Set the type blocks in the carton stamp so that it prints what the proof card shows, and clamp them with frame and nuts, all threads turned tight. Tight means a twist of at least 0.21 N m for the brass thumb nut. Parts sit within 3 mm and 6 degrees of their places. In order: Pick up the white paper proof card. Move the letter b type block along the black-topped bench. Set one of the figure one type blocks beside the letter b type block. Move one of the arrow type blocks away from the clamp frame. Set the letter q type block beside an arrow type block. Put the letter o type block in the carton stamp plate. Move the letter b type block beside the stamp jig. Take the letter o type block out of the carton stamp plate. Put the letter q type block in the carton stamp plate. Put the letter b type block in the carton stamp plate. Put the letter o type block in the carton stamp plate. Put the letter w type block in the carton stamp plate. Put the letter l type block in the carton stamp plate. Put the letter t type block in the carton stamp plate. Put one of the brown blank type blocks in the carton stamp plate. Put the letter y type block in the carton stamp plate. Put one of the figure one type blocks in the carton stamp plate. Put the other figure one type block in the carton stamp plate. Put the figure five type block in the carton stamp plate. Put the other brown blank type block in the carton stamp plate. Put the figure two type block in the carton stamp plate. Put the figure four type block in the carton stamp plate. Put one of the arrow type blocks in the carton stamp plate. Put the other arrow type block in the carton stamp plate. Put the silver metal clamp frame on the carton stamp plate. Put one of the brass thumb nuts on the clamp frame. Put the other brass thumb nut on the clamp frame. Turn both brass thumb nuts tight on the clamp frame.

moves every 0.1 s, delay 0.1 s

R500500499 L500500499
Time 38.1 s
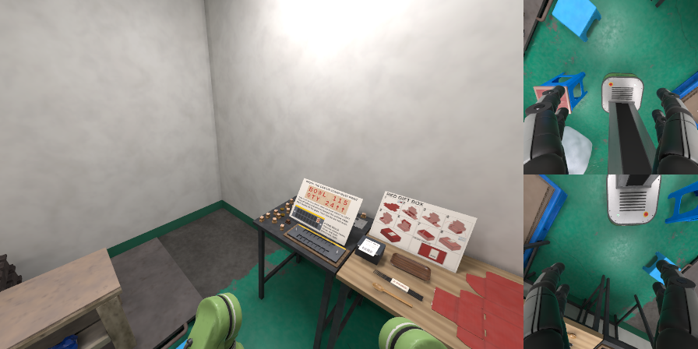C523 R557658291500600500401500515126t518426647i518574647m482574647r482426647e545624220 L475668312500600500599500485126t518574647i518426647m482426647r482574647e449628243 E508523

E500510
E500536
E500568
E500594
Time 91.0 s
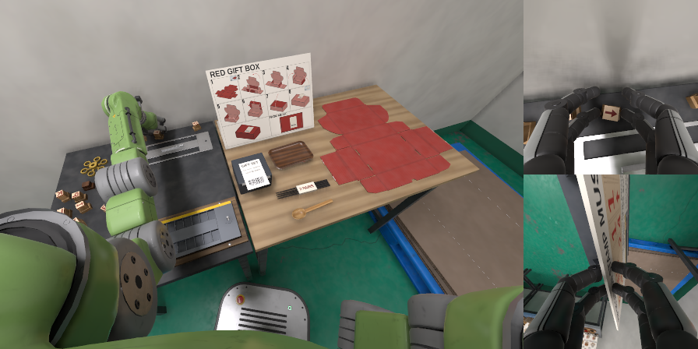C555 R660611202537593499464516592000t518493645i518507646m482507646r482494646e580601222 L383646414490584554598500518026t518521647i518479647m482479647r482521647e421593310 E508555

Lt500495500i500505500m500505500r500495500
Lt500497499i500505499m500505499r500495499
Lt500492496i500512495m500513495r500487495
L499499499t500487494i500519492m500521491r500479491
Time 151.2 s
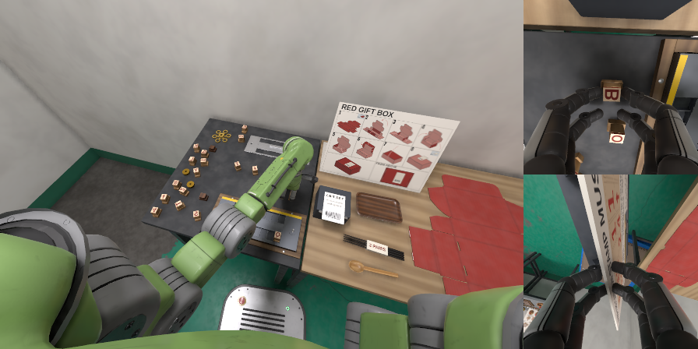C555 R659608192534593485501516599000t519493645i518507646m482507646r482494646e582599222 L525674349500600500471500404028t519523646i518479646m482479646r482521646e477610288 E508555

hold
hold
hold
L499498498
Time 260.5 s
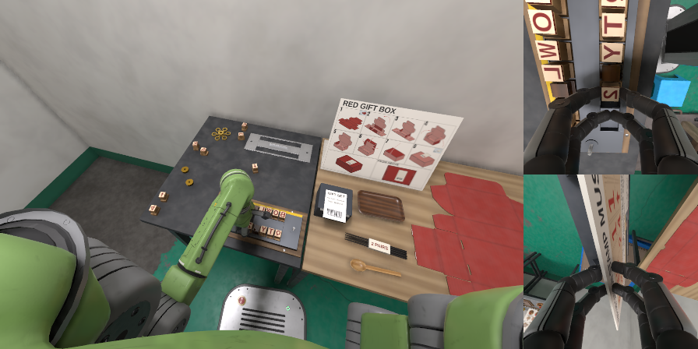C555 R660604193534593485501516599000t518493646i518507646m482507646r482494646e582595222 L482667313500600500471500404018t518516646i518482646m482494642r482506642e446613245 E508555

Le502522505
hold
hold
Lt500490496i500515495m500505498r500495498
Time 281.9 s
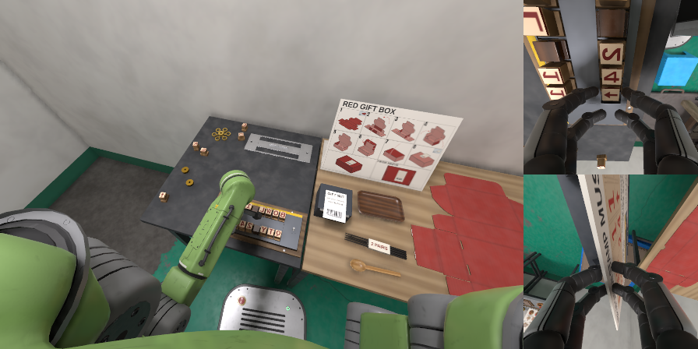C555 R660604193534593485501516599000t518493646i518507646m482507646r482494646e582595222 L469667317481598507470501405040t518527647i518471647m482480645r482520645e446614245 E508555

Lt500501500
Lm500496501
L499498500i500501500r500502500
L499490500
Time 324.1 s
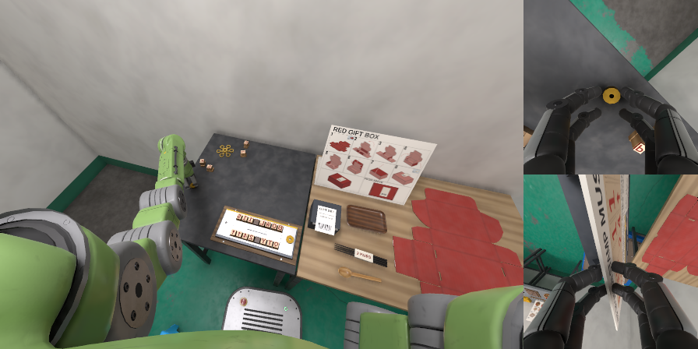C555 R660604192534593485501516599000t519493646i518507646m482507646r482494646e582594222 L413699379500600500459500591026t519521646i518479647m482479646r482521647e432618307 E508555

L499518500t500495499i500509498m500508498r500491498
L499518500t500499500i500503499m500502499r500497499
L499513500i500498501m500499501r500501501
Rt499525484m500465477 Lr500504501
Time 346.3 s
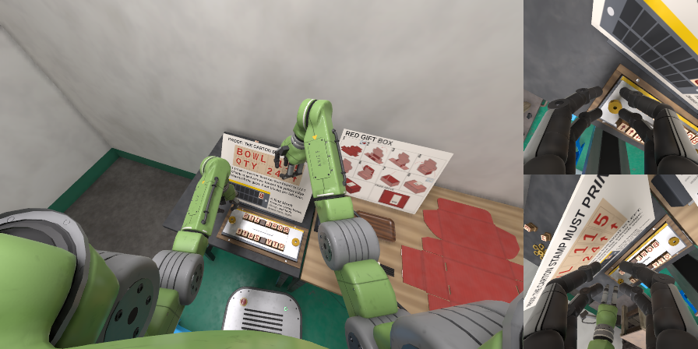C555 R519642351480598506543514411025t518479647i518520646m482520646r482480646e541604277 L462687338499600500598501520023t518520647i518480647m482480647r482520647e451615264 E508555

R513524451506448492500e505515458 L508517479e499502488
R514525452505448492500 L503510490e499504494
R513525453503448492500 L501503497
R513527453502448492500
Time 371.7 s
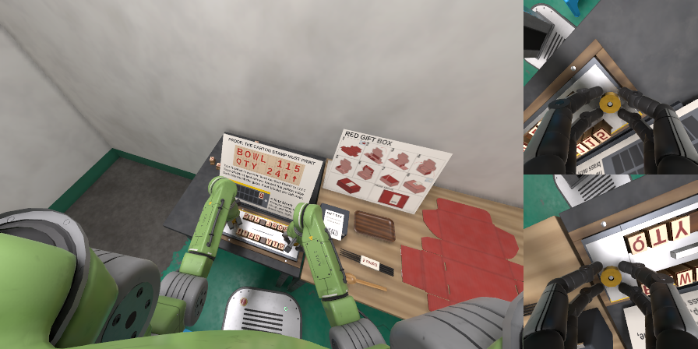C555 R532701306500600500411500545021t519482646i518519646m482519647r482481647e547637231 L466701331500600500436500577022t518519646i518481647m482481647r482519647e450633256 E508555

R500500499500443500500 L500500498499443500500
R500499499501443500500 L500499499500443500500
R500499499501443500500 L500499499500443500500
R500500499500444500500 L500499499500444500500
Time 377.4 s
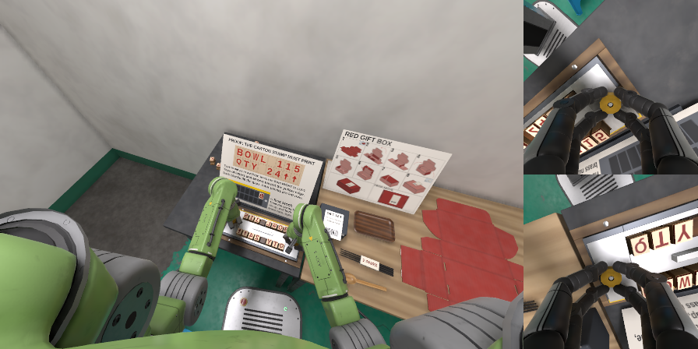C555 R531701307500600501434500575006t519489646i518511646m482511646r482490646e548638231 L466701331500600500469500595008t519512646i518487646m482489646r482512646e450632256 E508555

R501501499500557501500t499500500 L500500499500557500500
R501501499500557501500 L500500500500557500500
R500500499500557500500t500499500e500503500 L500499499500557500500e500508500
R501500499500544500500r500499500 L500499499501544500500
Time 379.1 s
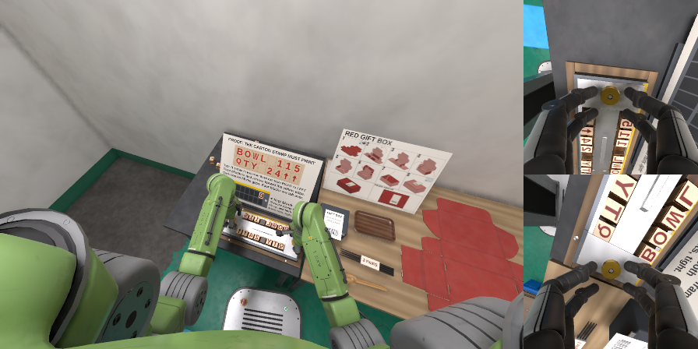C555 R533697307504600501476500597037t519474647i518527646m482526647r482473646e548638231 L467697331504600499516500599036t518526647i518474647m482473647r482526646e450632256 E508555

R501499505502443497500e501494495 L503499504501442496500e500499498
R499499505503443497500e501496497 L501499505502442497500e499498494
R497499506504444498500 L500498506503442497500
R495499503504444499500 L498499505503442498500
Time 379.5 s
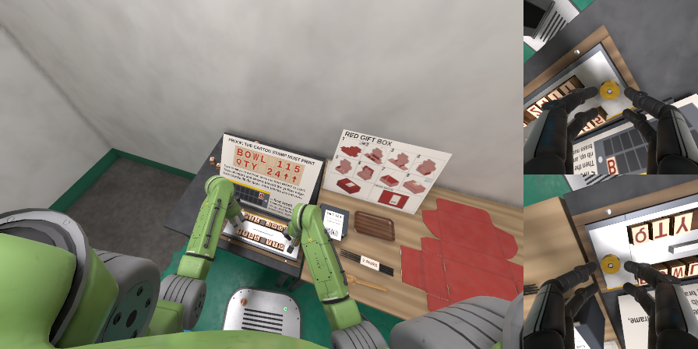C555 R533697310504600509411500545037t519474647i518527646m482526647r482473646e548637230 L468697334507600507433500575036t518526647i518474647m482474647r482526646e450632254 E508555

R494499501502444500500 L495499503502442499500
R493499499501443500500 L493500501500442500500
R493500496500443500500 L492500500500442500500
R494500495500443500500 L492499498501442500500
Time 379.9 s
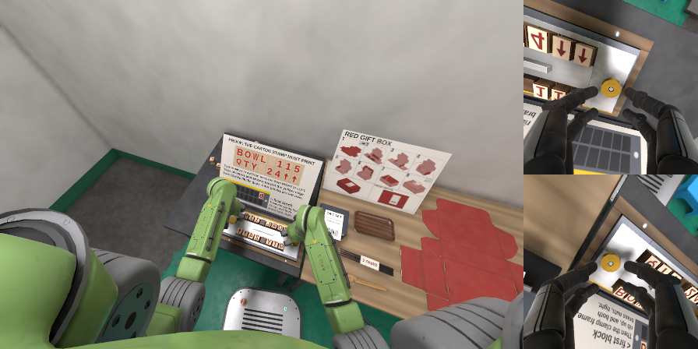C555 R529697310494599511412500452037t519474647i518527646m482526647r482473646e548636228 L465697336498599512401500485036t518526647i518474647m482474647r482527646e450629253 E508555

R495500494500444500500 L493499496500442500500
R496499493501444500500 L494499494500442500500
R497499492500443500500 L495500493500442500500
R499499492500443500500 L496500492500442500500
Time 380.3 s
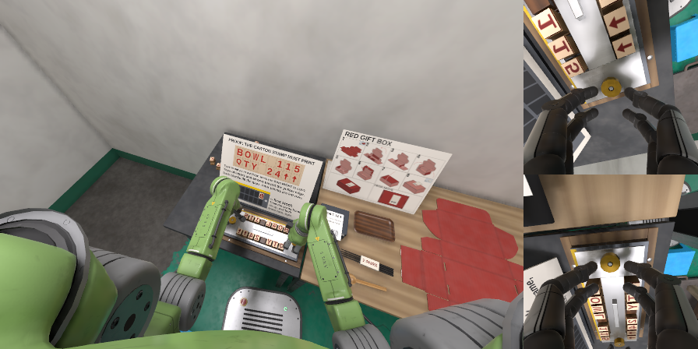C555 R528697308488599504469500405037t519474647i518527646m482526647r482473646e548635229 L462697334490599507440500420036t518526647i518474647m482474647r482527646e450627254 E508555

R500500492500444500500 L498499492500442500500
R502500492500443500500 L499502494500455500500
R503499493500443500500 L500507497500479500500
R505499494501443500500 L500508498
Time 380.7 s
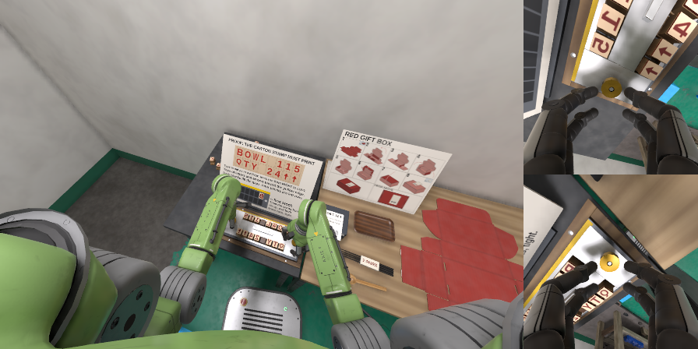C555 R528697304490599492561500421037t519474647i518527646m482526647r482473646e547632233 L461699331488599499509500400036t518526647i518474647m482474647r482527646e451625258 E508555

R506499494501443500500 L500506498
R505502495500456500500 L500503499
R502507497500479500500
R501509500500495500500
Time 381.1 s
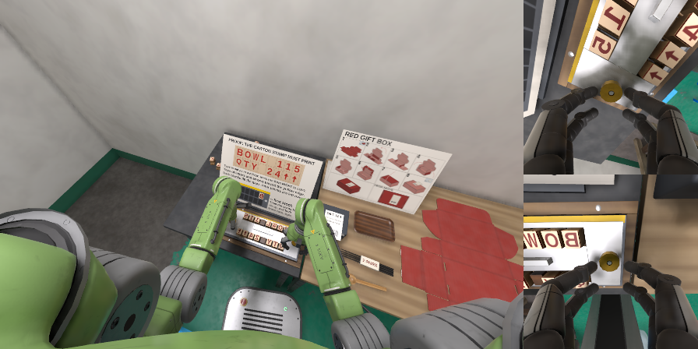C555 R530698302496599489595500469037t519474647i518527646m482526647r482473646e547630234 L461701331488599499509500400036t518526647i518474647m482474647r482527646e451625258 E508555

R500507500
R500503499
hold
hold
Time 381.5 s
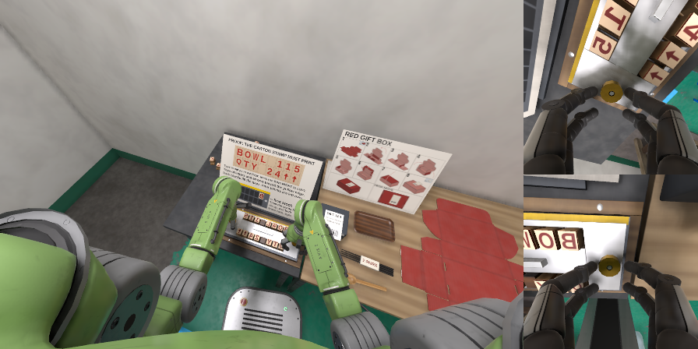C555 R530700302496599488596500471037t519474647i518527646m482526647r482473646e547631234 L461701331488599499509500400036t518526647i518474647m482474647r482527646e451625258 E508555

hold
Rt500505500i500495500m500494500r500505500 Lt500495500i500506500m500506500r500495500
Rt500511500i500490500m500489500r500511500 Lt500489500i500511500m500512500r500489500
Rt500512500i500489500m500488500r500512500 Lt500488500i500512500m500512500r500488500
R500500499t500499500i500490500m500494500r500510500 Lt500496498i500506498m500506498r500495498
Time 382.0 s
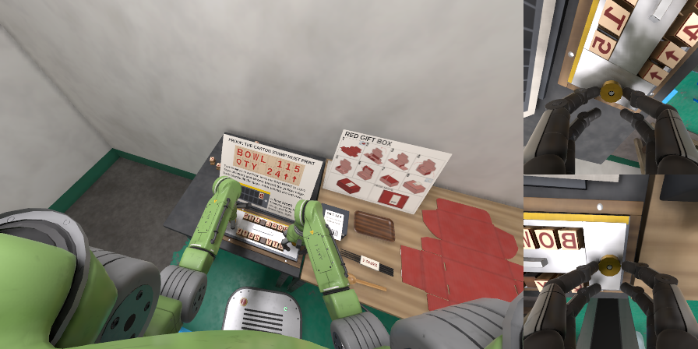C555 R530700302496599489596501471028t519478648i518522647m482518647r482481647e547631234 L462701331488599499509500400028t518522648i518478648m482482647r482518647e451625258 E508555

Ri500501500m500495500r500505500 Lt500485493i500521490m500517491r500484492
Rt500510496i500490496m500492497r500506497 Lt500476487i500535480m500528483r500473484
Rt500523492i500477490m500478489r500520490 Lt500472486i500539478m500529482r500471483
Rt500532486i500464481m500467480r500531481 Lt500471486i500540478m500522488r500478488
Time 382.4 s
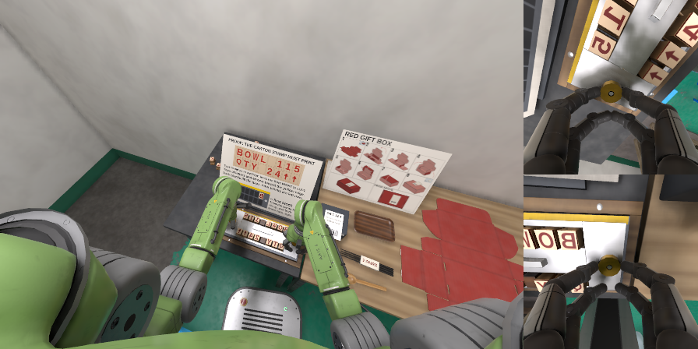C555 R530701302496599489596500471027t519478647i518521647m482508644r482491644e547631234 L461701331488599499509500400025t519521646i518480646m482496640r482506640e451625258 E508555

R499500500500513500500t500533484i500460478m500471480r500529481 L500499501500511500500
R496500501500537500500m500475484r500526484 L500499504501532500500
R495500503500553499500t499531485r500525484 L501499506501547500500
R496500504500558500500 L503499506500552500500
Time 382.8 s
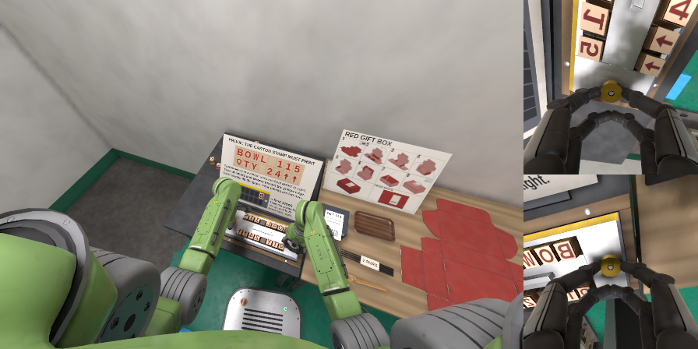C555 R528701303492599491572500431024t519480647i518520646m482504642r482495642e547632233 L462701333489599504468500405024t519520646i518480646m482496641r482506641e451627256 E508555

R497500505500559500500 L505499505500552500500
R499500506500559500500 L506499504500552500500
R500500506500559500500 L506499503500552500500
R502500506500559500500e501504496 L507499501501552500500e498508494
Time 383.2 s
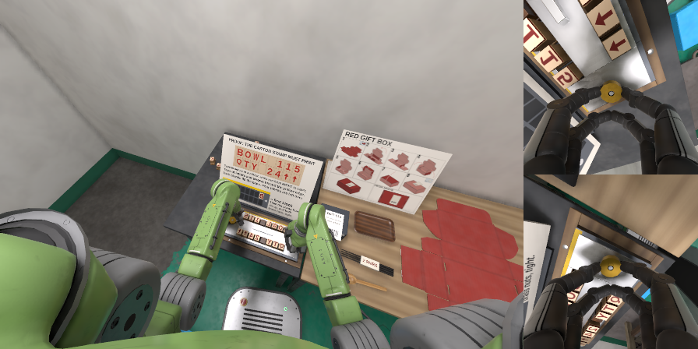C555 R527701306488599500503500400024t518480647i518520646m482504642r482495642e548635231 L464701335493599510415500448024t519520646i518480646m482496641r482506641e451628254 E508555

R503500505500559500500e501497493 L507499500501552500500
R505500504500559500500e502497494 L507499499500553500500
R506500503500559500500 L507499498500553500500
R507500502500559500500 L506499496500552500500
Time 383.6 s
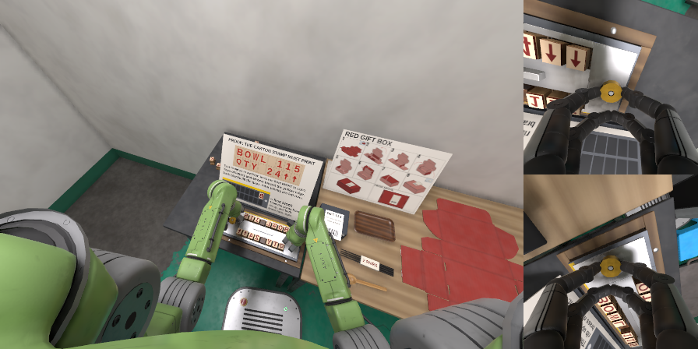C555 R529700309492599509425500434024t518480647i518520646m482504642r482495642e548634228 L467700335503599512403500524024t519520646i518480646m482496641r482506641e450630252 E508555

R507500501500559500500 L505499495500552500500
R508500499500559500500 L505499494500552500500
R507500498501553500500 L504499494500548500500
R505499498501543500500 L502499494500541500500
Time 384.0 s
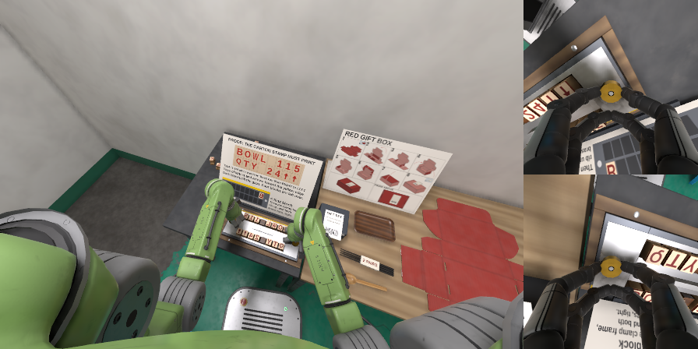C555 R532700310503599512403500524024t517481647i518521646m482504642r482495642e548636228 L470700333511599506455500590023t519520646i518480646m482496641r482506641e450632254 E508555

R504500498500534500500t501529486i499460478 L501499495500533500500
R504500499500526500500t501527488i499463481m500478487r500522487 L500499496500526500500
R504499501500517500500t501528486i499460477m500475484r500525484 L500499497500518500500
R503499501500508500500i498460477
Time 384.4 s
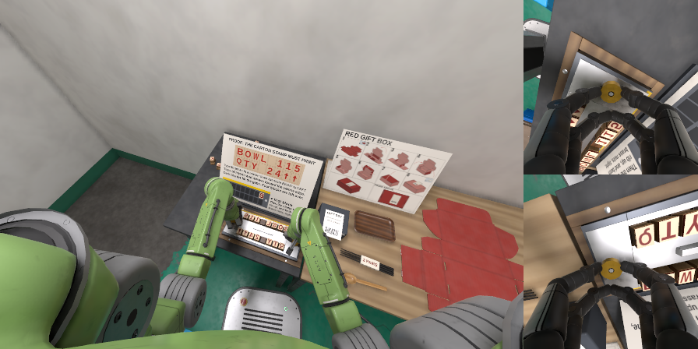C555 R534700309507599510419500559023t518482646i518521646m482504642r482494642e549637229 L470700332513599501492500600023t519520646i518481646m482496641r482506641e450632255 E508555

Ri498460477
Ri498460477
R502499502501500499500i498460477
Ri498460477
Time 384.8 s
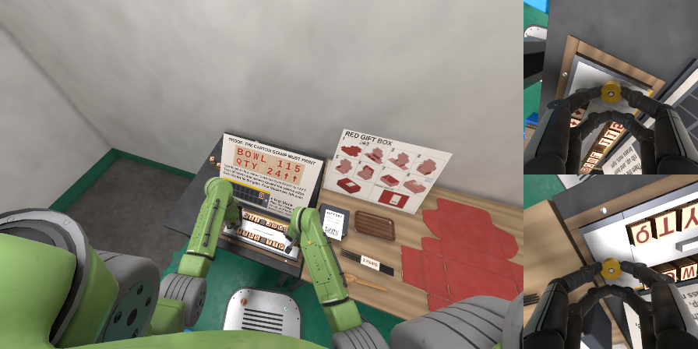C555 R534700309507599509421500562023t518482646i518521646m482504642r482495642e548637229 L470700332513599501495500600023t519520646i518481646m482496641r482506641e450632255 E508555

Ri498460477
Ri498460477
Ri498460477
R503499502501504500500i498460477 L500499499500505501500
R504499501501511500500i498460477 L500499498500512501500
R504499500501515500500i498460477 L500499497500516500500
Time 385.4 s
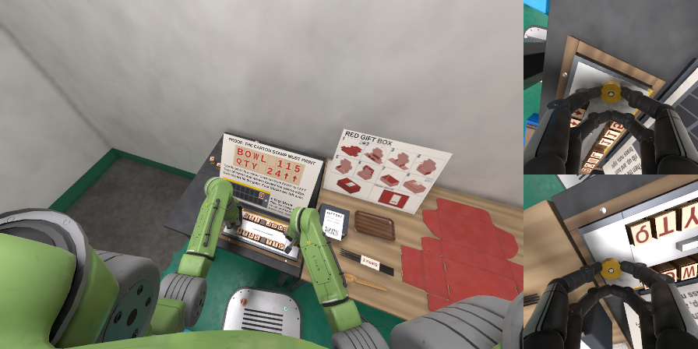C555 R534700309507599509424500565023t518482646i518521646m482504642r482495642e549637229 L470700331512599500500500600023t519520646i518481646m482496641r482506641e450632256 E508555

R504499500500517499500i498460477 L500499497500517500500
R504499500500514499500t500527487i498460478 L500499498500514500500
Ri498460478
Ri498460477 L501499499
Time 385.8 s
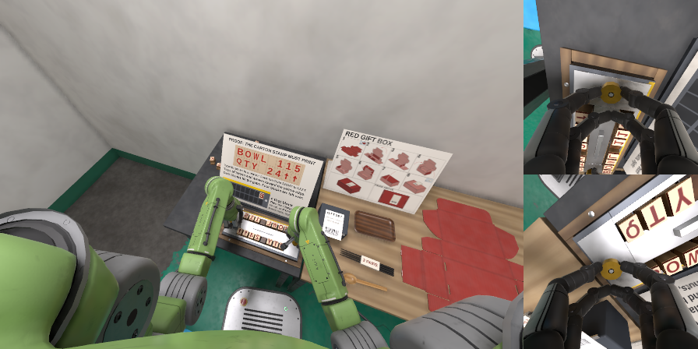C555 R535700308509599507439500580023t518482646i518521646m482504642r482495642e549637230 L470700330512599497521500598023t519519646i518481646m482496641r482506641e451633256 E508555

Ri498460477 Lt499473487i501539479m500521487r500478487
Ri498460477 Li501539479
Ri498460477 Li501539479
Ri497460477 Li502539479
Ri497460477 Li502539479
Ri497460477 Li502539479
Rt501527487i497460477 Li502539479
Ri497460477 Li502539479
Ri497460477 L502499499i502539479
Ri497460477 Li502539479
Ri497460477 Li502539479
Ri497460477 Li502539479
Ri497460477 Li502539479
R503499501501502500500i497460477 L501499499500502501500i502539478
R504500500501508500500i497460477 L501499498500508501500i502539478
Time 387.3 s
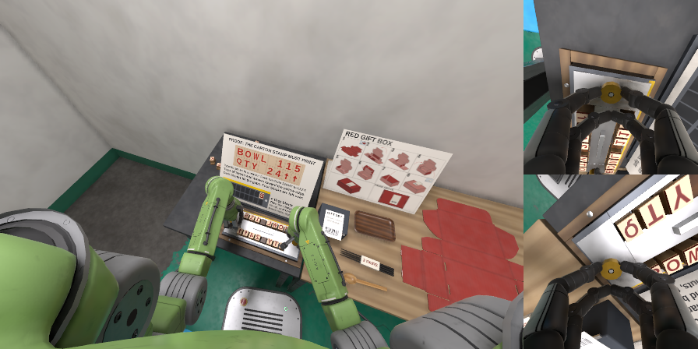C555 R535700308510599507440500580023t518482646i518521646m482504642r482495642e549637229 L470700330512599497521500598023t519520646i518481646m482496641r482506641e451633256 E508555

R504500499500514500500i497460477 L501499497500515500500i502539478
R504499499500517500500i497459477 L501499497500518500500i502539479
R503499498500517500500i496459477 L500499497500517500500i503539479
R502499498500511500500i496460477 L500499498500511500500i503539478
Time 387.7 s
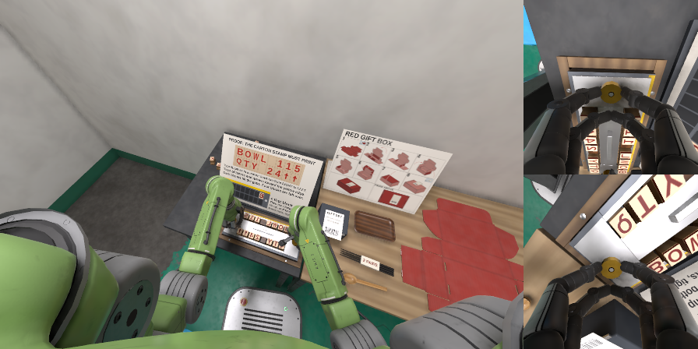C555 R535700308511599505457500590023t518482647i518521646m482504642r482495642e548638230 L470700329511599495540500591023t519519646i518481646m482496641r482506641e451633257 E508555

Ri496460477 Li503539478
Ri496459477 Li503539478
Ri496459477 Li503539478
Ri496459477 Li503539478
Ri496459477 Li503539478
Ri496459477 Li503539478
Ri496459477 Li503539478
Ri496459477 Li503539478
R501500499500503500500i496459477 Li504539478
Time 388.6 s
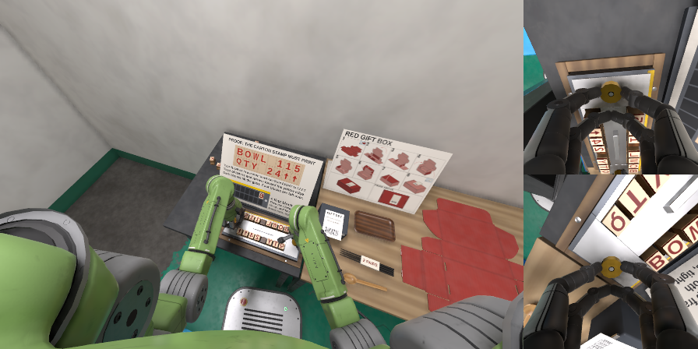C555 R535700308511599504463500593023t518482647i518521646m482504642r482495642e548638230 L470700329511599494545500589023t520519646i518480646m482496641r482506641e451633257 E508555

R501500498500505500500i496459477 Li504539478
R501499498501506500500i495459477 Li504539478
R501500498500506500500i495459476 Li504539478
R501500499500504500500i495459476 Li504539478
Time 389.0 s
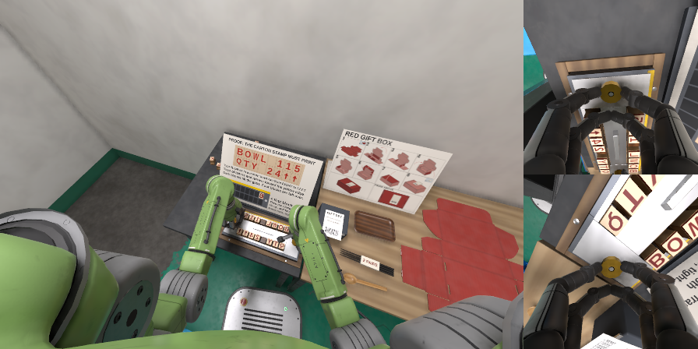C555 R535700308511599504469500595023t518482647i518521646m482504642r482495642e548638231 L470700329511599494545500589023t520519646i518480646m482496641r482506641e451633257 E508555

Ri495459476 Lt498473487i504539478
Ri495459477 Li504539478
Ri495459477 Li504539478
Ri495459476 Li504539478
Ri495459476 Li504539478
Ri495459476 Li504539478
R501499498500504500500t502527487i494459476 Li504539478
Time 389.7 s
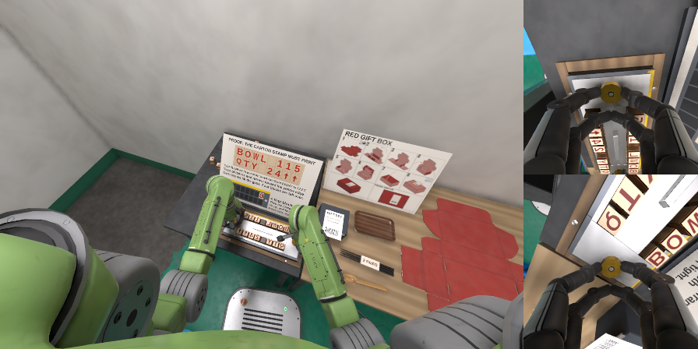C555 R536700308511599504470500595023t518482647i518521646m482504642r482495642e548638231 L470700329511599494545500589023t519519646i518480646m482496641r482506641e451633257 E508555

R501499498500507500500i494459476 Li504539478
R501500498500508500500i494459476 Li504539478
R501500498500508500500i494459476 Li505539478
Ri494459476 Li505539478
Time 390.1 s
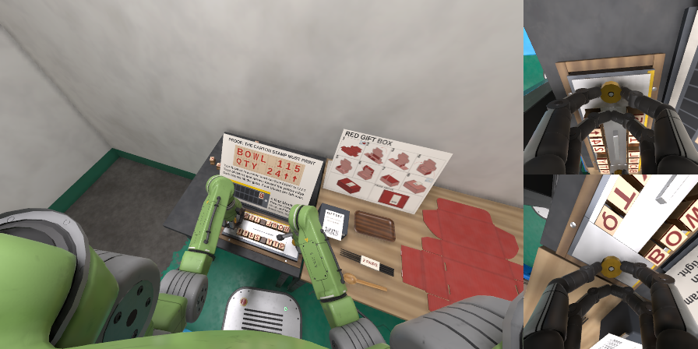C555 R536700307511599503478500597023t518482647i518521646m482504642r482495642e548638231 L470700329511599494545501589023t519519646i518480646m482496641r482506641e451633257 E508555

Ri494459476 Li505539478
Ri494459476 Li505539478
Ri494459476 Li505539478
Ri494459476 Li505539478
Ri494459476 Li505539478
Ri494459476 Lt499492497i503520492
Ri494459476 Lt500516500i500491500
Ri493459476 Lt500515499i500492499
Ri493459476 Lt500515499
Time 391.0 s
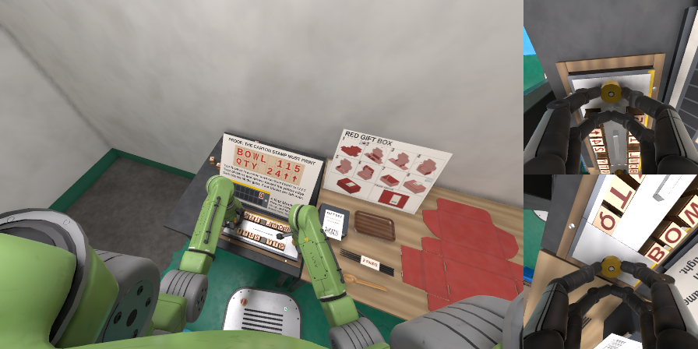C555 R536700307511599502480500598023t518482647i518521646m482504642r482495642e548638231 L470700329511599494546501589031t519525646i518479646m482496641r482506641e451633257 E508555

Ri493459476 Lt500506500i500490500
Ri493459476 Lt500499501i500494501
Ri493459476 Lt500496501i500496501
Ri493459476 Lt500496501
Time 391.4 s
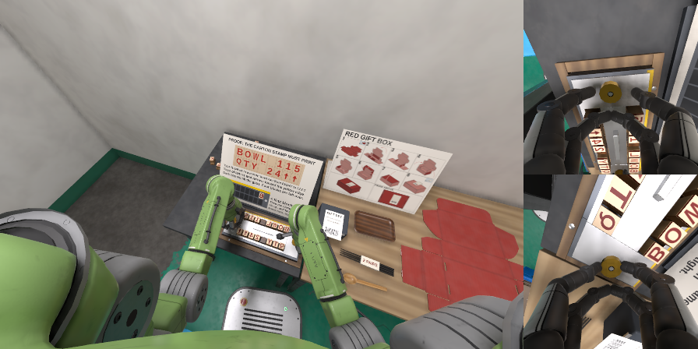C555 R536700307511599502480500598023t518482647i518521646m482504642r482495642e548638231 L470700329511599494546500589050t519534646i518469646m482496641r482506641e451633257 E508555

Ri493459476
Ri493459476
Ri493459476 Li500501500
Ri493459476
Ri493459476
Ri493459476
Ri492459476
Ri492459476
Ri492459476
Ri492459476
Ri492459476
Ri492459476
Ri492459475
Rt501514495i497477491m500487493r500513493 L500497499
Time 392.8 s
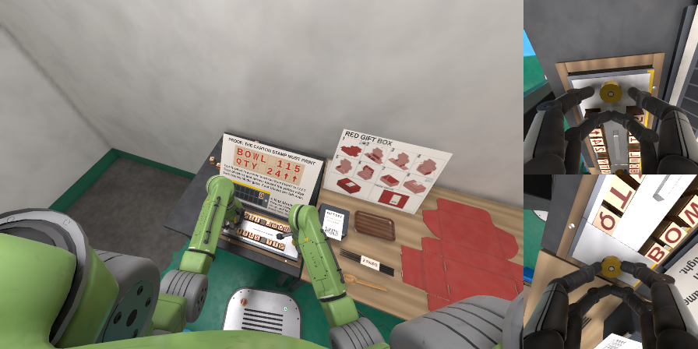C555 R536700307511599502480500598023t518482647i518521646m482504642r482495642e548638231 L470700329511599494546500589046t519531646i518469646m482496641r482506641e451633257 E508555

Rt500501500i500499500m500499500r500501500 L500494499
Rt500499500i500501500m500501500r500499500 L500490499
Rt500499500i500501500m500501500r500499500 L500487499
Rt500498500i500501500m500501500r500499500 L500487499
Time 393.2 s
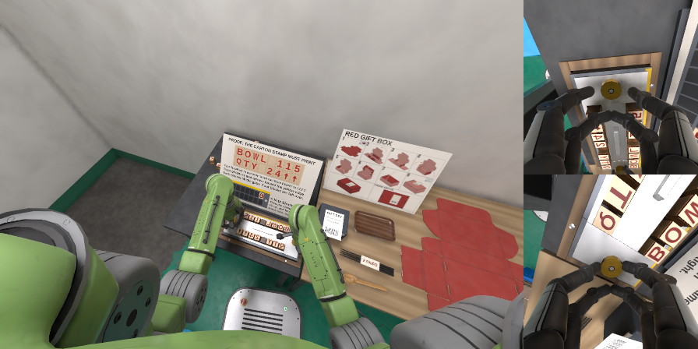C555 R536700307512599502480500598028t518480647i518524647m482506643r482492643e548638231 L470697329511599494546500589046t519531646i518469646m482496641r482506641e450632257 E508555

Rt500497500i500501500m500502500r500498500 L500489499
R500499499t501491499i500507500m500515502r500487502 L500491499
Ri500509500m500518503r500484503 L500493499
Rt501495500m500517503r500484503 L500496499
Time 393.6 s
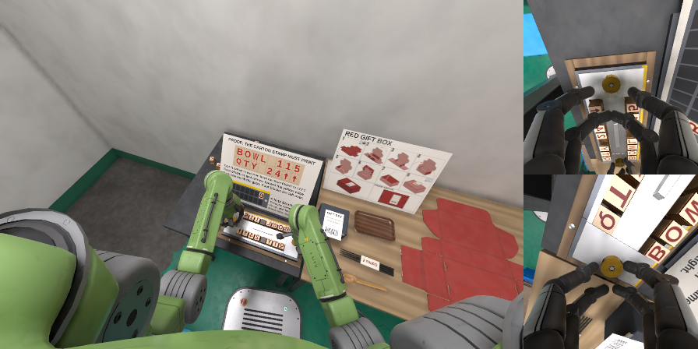C555 R536700307512599502481500598041t518472646i518529647m482517644r482483644e548638231 L470693329511599494546500589046t519531646i518469646m482496641r482506641e450631257 E508555

Rt500499500i500501500m500510502r500490502
Rt500501500i500497500m500505501r500494501 L500499499
Rm500503501
hold
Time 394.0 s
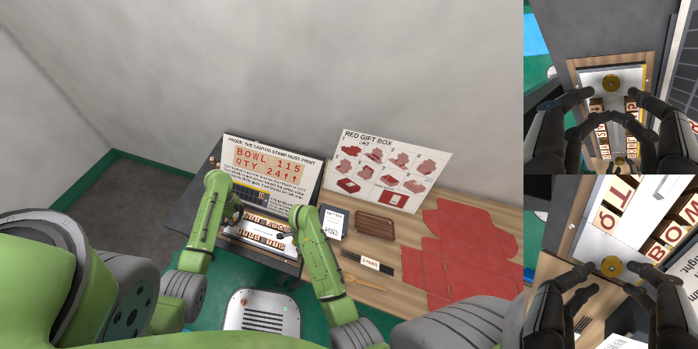C555 R536700307512599502481500598042t519472646i518529647m482527646r482473646e548638231 L470692329511599494546500589046t519531646i518469646m482496641r482506641e450631257 E508555

R500493499t500496500i500503499m500505500r500495500 L499494500501500500500t500501500i500499500m500478505r500522505
R500481499i500503500m500505500 L497484501m500471506r500527506
R501469499 L493474504501500502500
R504459499500501502500t500499500 L486468510502500504500
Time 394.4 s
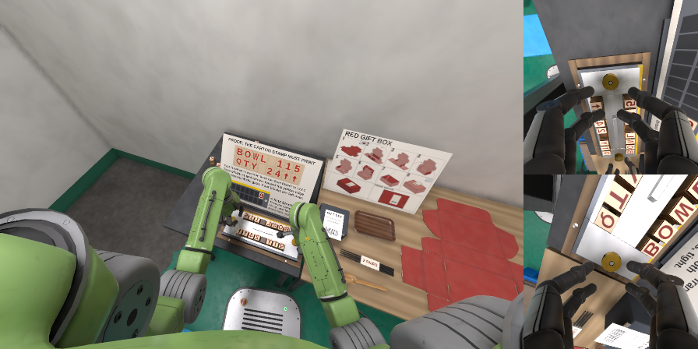C555 R536693307511599503481500598048t519468646i518531647m482531647r482469646e548636231 L468686330509599495546500589048t519532646i518468646m482474646r482527646e450629257 E508555

R509456500499501504500 L480467514502500505500
R513456501498500506500 L478469515502500505500
R514463501498500507500 L481475514502500505500
R511473501498500505500 L486482511502500504500m500501500r500499500
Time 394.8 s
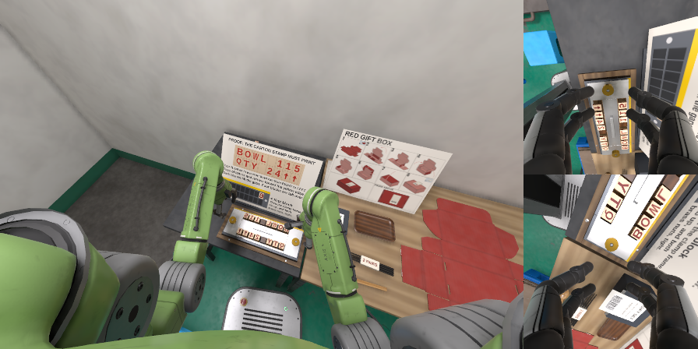C555 R540674307503600501481499598048t519468646i518532647m482532647r482468646e547631232 L459673337503600499546500589048t519532646i518468646m482467647r482533647e450625262 E508555

R507484501499500503500e499487504 L491489506501500503500e500499504
R503493500
hold
hold
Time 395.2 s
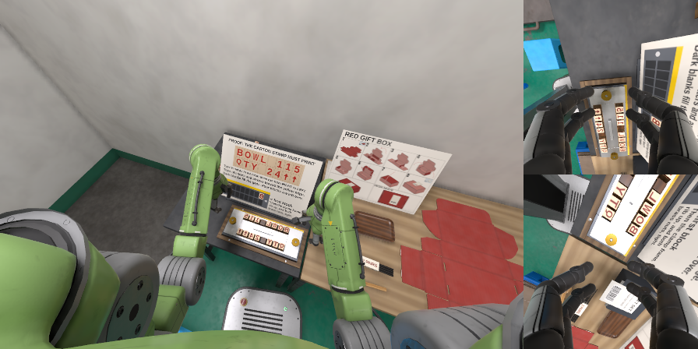C555 R542671308500600501481499598048t519468646i518532647m482532647r482468646e547628233 L457671339500600500546500589048t519532646i518468646m482468647r482532647e450625264 E508555

hold
R500500499
hold
hold
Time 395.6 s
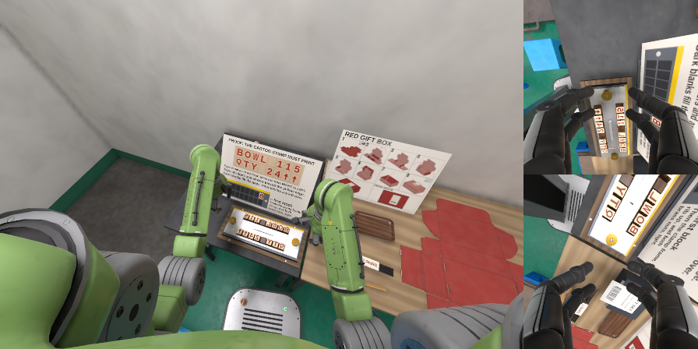C555 R542671308500600501481499598048t519468646i518532647m482532647r482468646e547629233 L457671339500600500546500589048t519532646i518468646m482468647r482532647e450625264 E508555

hold
L500499499
hold
hold
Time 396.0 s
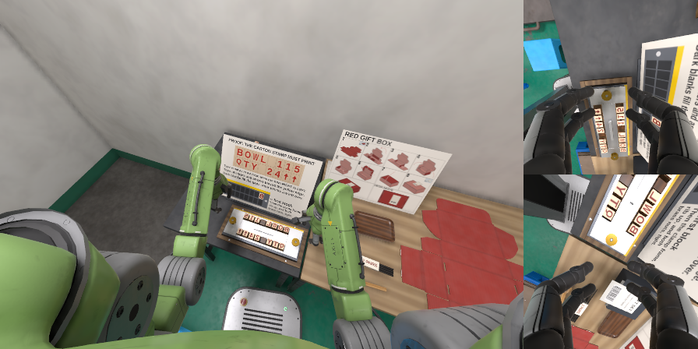C555 R542671308500600501481499598048t519468646i518532647m482532647r482468646e547629233 L457671339500600500546500589048t519532646i518468646m482468647r482532647e450625264 E508555

done
